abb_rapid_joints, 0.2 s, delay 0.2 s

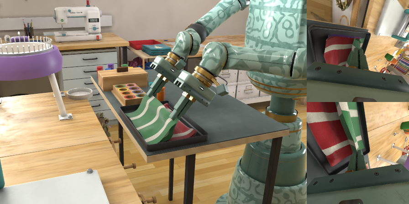R joints 56 5 -67 76 43 -92 0, 585 4 77, 62 1 -79, 79 0 62, 2. L joints 55 37 -67 94 51 -80 -10, 587 203 77, 61 1 -79, 79 0 61, 2. Torso joints 414. Base. Camera 934 939 427, -33 -87 -35, -94 35 1
T_ROB_R: MoveAbsJ [55.8,4.6,-66.9,76.1,42.5,-92.2,0.4], vmax, fine, tool0;
T_ROB_R: g_MoveTo 1.9;
T_ROB_L: MoveAbsJ [55.2,37.2,-67.1,94.4,51.0,-79.6,-9.8], vmax, fine, tool0;
T_ROB_L: g_MoveTo 2.0;
Set_torso [413.8];
Set_base [0.0,0.0,0.0];

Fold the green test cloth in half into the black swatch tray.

T_ROB_R: MoveAbsJ [52.4,6.0,-68.5,79.5,39.5,-92.3,3.1], vmax, fine, tool0;
T_ROB_R: g_MoveTo 0.7;
T_ROB_L: MoveAbsJ [51.7,38.6,-67.9,97.5,47.2,-78.9,-7.0], vmax, fine, tool0;
T_ROB_L: g_MoveTo 0.3;
